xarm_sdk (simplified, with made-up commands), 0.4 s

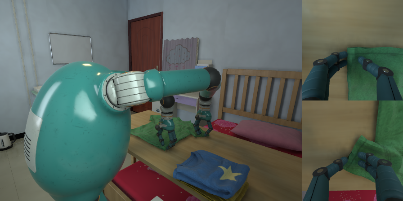R 594 -197 841, 0 -1 -100, -3 100 -1, 24, tips 0 -21 146, 12 20 147, -12 20 147. L 324 -143 841, 0 0 -100, -3 100 0, 25, tips 0 22 145, 12 -21 147, -12 -20 146. Base. Camera -276 -666 1273, 66 71 -24, 73 -68 1
right.set_servo_cartesian([593.6, -196.6, 840.6, -179.6, 0.1, -178.0])
right.set_gripper_position(160)
right.move_thumb(0.0, -20.8, 145.6)
right.move_index(11.5, 20.1, 146.8)
right.move_middle(-11.5, 20.1, 146.8)
left.set_servo_cartesian([323.6, -143.5, 841.2, -179.9, -0.2, -178.4])
left.set_gripper_position(168)
left.move_thumb(0.0, 21.5, 145.2)
left.move_index(11.5, -20.5, 146.6)
left.move_middle(-11.5, -20.5, 146.5)
base.move(0.0, 0.0, 0.0)

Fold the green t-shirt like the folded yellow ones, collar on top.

right.set_servo_cartesian([593.1, -196.3, 837.8, -179.6, 0.1, -178.0])
right.set_gripper_position(164)
right.move_thumb(0.0, -20.7, 145.7)
right.move_index(11.5, 20.4, 146.9)
right.move_middle(-11.5, 20.2, 147.0)
left.set_servo_cartesian([323.4, -143.5, 838.1, -179.9, -0.1, -178.4])
left.set_gripper_position(169)
left.move_thumb(0.0, 21.8, 145.3)
left.move_index(11.5, -20.4, 146.7)
left.move_middle(-11.5, -20.5, 147.0)
base.move(-0.1, 0.0, 0.0)
